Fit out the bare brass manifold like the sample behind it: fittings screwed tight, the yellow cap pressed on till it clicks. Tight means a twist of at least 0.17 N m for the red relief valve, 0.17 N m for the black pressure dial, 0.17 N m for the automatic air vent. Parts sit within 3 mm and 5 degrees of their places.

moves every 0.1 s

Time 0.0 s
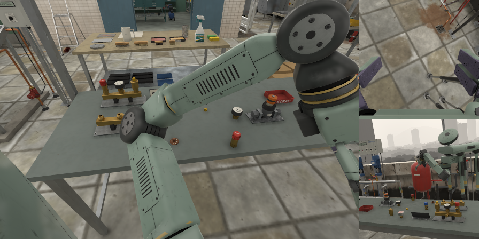C541 R570563284551578464464481409120e474575324 E535541

hold
B502501504
B506505513
B512510527
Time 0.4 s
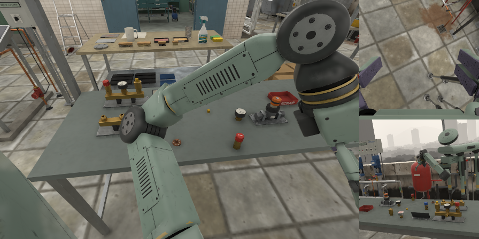C541 R570563284551578464464481409120e475575324 E535541

B518515539
B523520551
B526524560
B529526566
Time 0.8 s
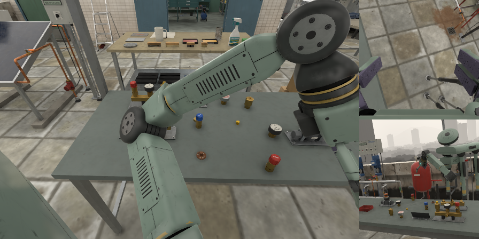C541 R570563284551578464464481409120e477575322 E535541

B530527569
B531528571
B531528572
B530527569
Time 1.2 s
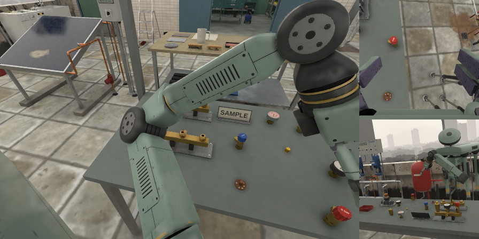C541 R570563284551578464464481409120e478575322 E535541

B527525563
B523521553
B519517543
B514511531
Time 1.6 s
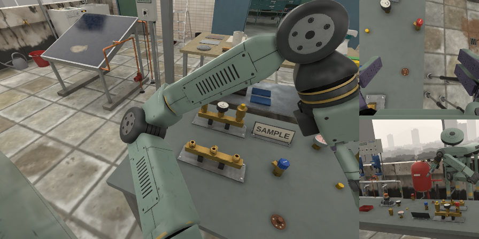C541 R570563284551578463464481409120e476575323 E535541

B508506518
hold
hold
hold
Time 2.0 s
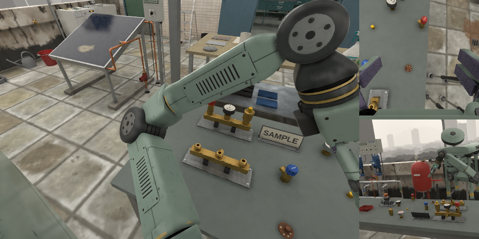C541 R570563284551578464464481409120e474575324 E535541

hold
hold
E495500
E474500
E442500
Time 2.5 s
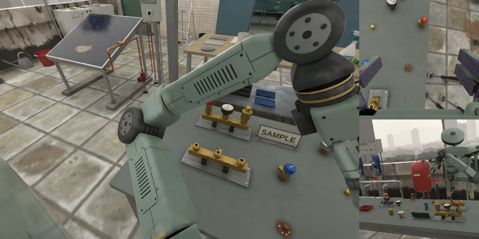C541 R569563286552578465466481408120e471575324 E533541

E409499
E387499
E381499
E393499
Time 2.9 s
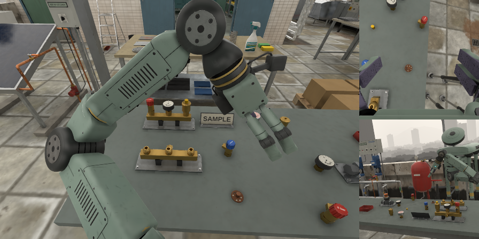C541 R537563310562578490508481402120e433575304 E509540

E421499
hold
hold
hold
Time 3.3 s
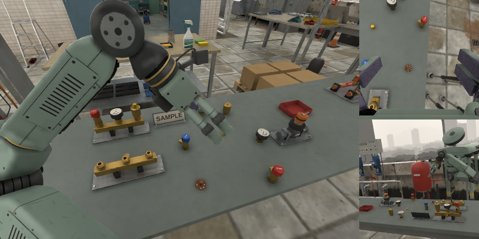C541 R513563318562578507534481408120e415575284 E493540

hold
hold
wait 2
R507505504499497500464
R514511509498493500500
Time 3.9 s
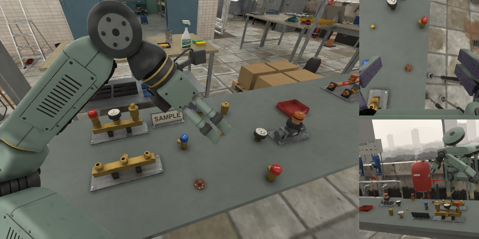C541 R513563318562578508535481408120e414575284 E493540

R523517514497486500500
R529521519496480499500
R535526522496477498500
R539530525496476498500
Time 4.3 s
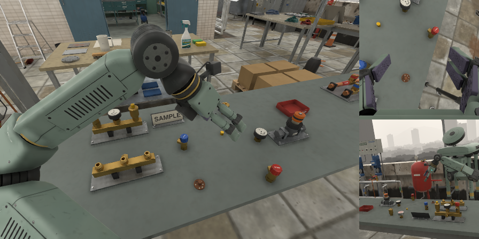C541 R526573326559578519558475423092e416568285 E493540

R541532527496476497500
R542532527497476495500e519473520
R540530526498477494500
R540530525498478493500
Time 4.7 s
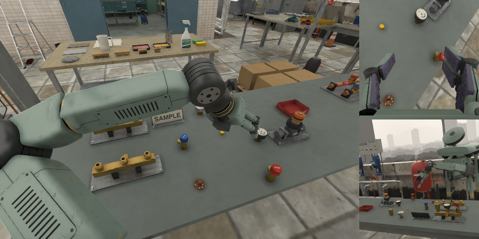C541 R544587338554577535579467449084e425556294 E493540

R541530525498478492500e534485533
R541530526498477491500e537505543
R540529526498478490500e541514544
R538528525499478489500e542516540
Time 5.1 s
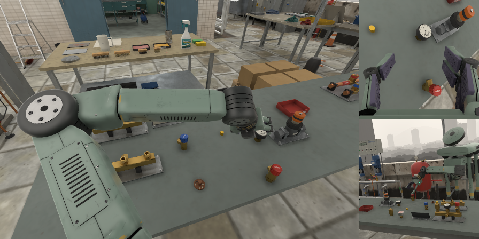C541 R561600349549572548587456478084e441555310 E493540

R534524521499478488500e540517534
R527519517500480488500
R519514512500485491500
R512509508500491494500
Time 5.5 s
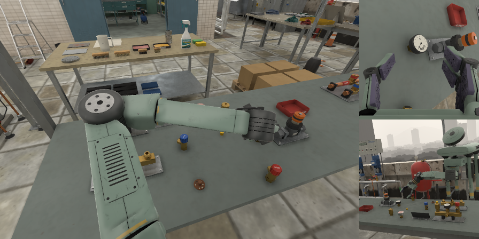C541 R573609356545566561582442502084e455562322 E493540

R506504504500495497500
R502502502
hold
R500500500
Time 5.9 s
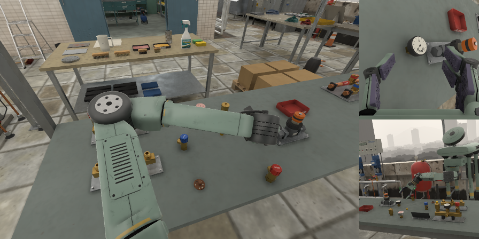C541 R575610357544565562580440506084e458564324 E493540

hold
hold
R503502505496498500500
R507506510491495499500
R508508512482489500500
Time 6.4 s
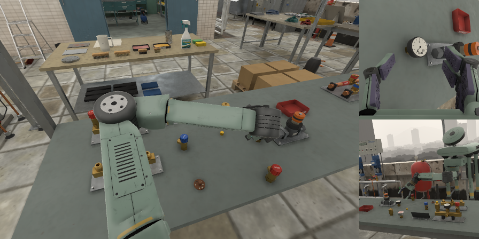C541 R577612360541570558579441516084e460565325 E493540

R508508511475484501500
R508506511472480502500
R508507510472479503500
R508507510473478505500
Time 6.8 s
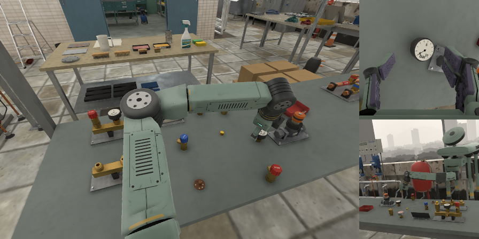C541 R580614364526589537571456555084e474566330 E493540

R507507510475478507500
R507506510477477509500
R507506510479477510500
R507505509485483508500
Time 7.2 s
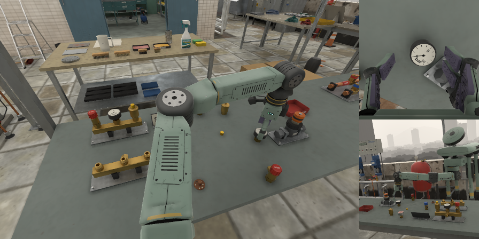C541 R583618369504600505547493588084e495566332 E493540

R506505508491489506500
hold
R500501502
hold
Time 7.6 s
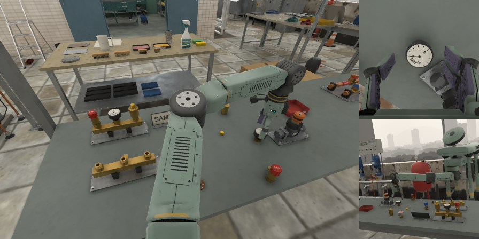C541 R584619370500600500541500591084e503567332 E493540

R500500500500500500500
hold
hold
R500504500
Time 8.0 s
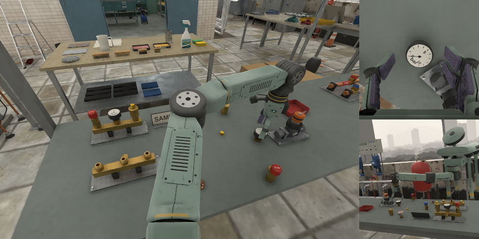C541 R584619370500600500541500591084e503567332 E493540

R500508501
R500511501
R500512500
R500511500
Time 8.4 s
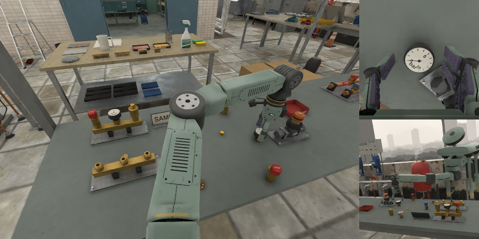C541 R584623370500600500542500591084e503569333 E493540

R500509500500499500480
R500506500
R500504500
R500502500
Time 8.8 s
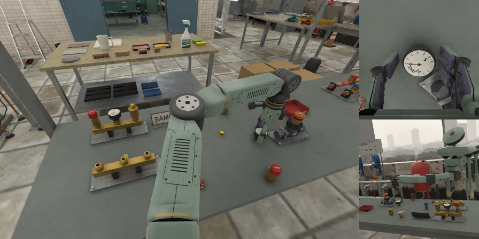C541 R584626370500600500541500591066e503570333 E493540

R500501500
R500500500500500500481
hold
hold
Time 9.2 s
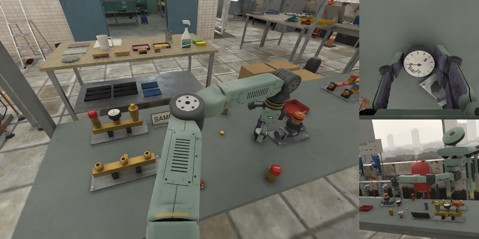C541 R584626370500600500541500591051e503570333 E493540

hold
hold
hold
R500500500500500500493
R500500500500501500504
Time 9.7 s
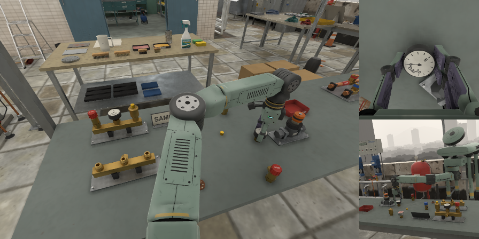C541 R584626370500600500541500591050e503570333 E493540

hold
hold
hold
hold
R500491500
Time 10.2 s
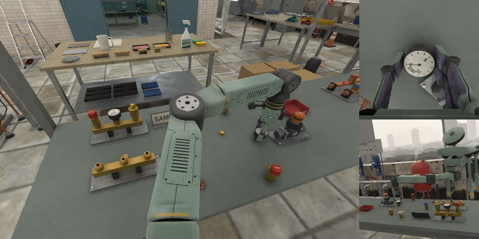C541 R584626370500600500541500591050e503570333 E493540

R500480500
R499468500
R496459498
R486452495
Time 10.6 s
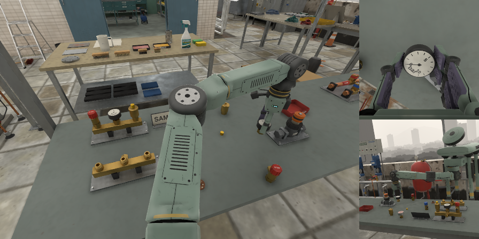C541 R583611370500600500542500591050e503564332 E493540

R475450492
R461458487
R451470483
R445484481499500500500
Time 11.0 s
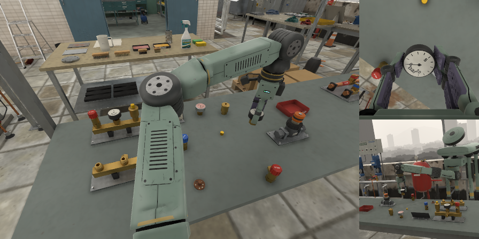C541 R565595364500600501542499591050e488555329 E493540

R441493480
R440499480e440504485
R439500479e442507482
R440501479
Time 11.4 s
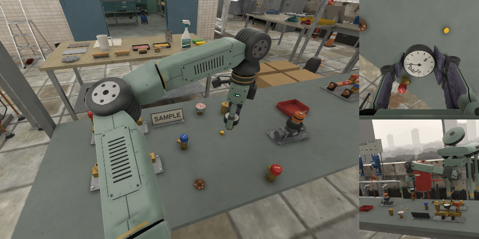C541 R540593355501600501542499591050e462555323 E493540

R440500480499501501500e445496469
R439501480e446491462
R440501479
R440501479
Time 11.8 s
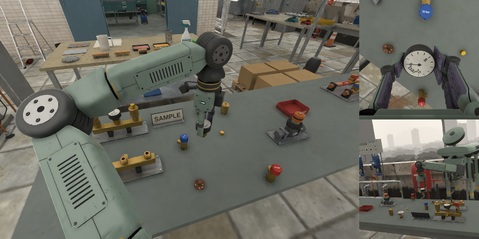C541 R514594347500600501542499591050e439553308 E493540

R439500480e455501453
R440500480e460496448
R441500480
R441500480e469499444
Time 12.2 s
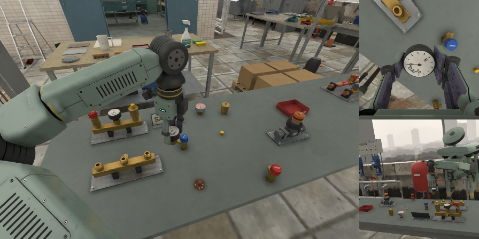C541 R488594338500600501543499591050e421554287 E493540

R441501480499501500500e474499442
R446500481e479503447
R449500482e486497449
R459500486e492495459
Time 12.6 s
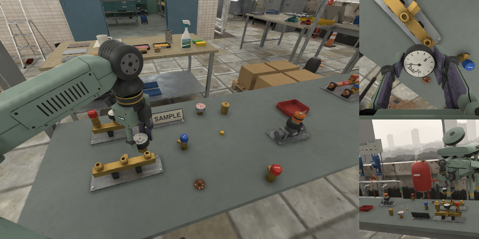C541 R465594330500600500543500590050e412554263 E493540

R467500489
R477500492
R485500495
R493500498
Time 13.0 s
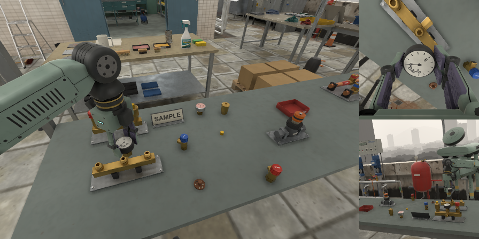C541 R456594327500600500543500590050e409555254 E493540

hold
R500500500
R500500500
R499500500
R494504503
R489507506
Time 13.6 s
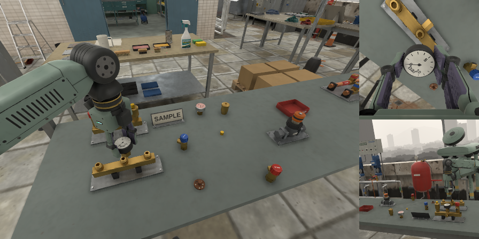C541 R455595328500600500543500590050e409555253 E493540

R488510507e500497495
R489512506e502490492
R492514504e500496493
R495515502
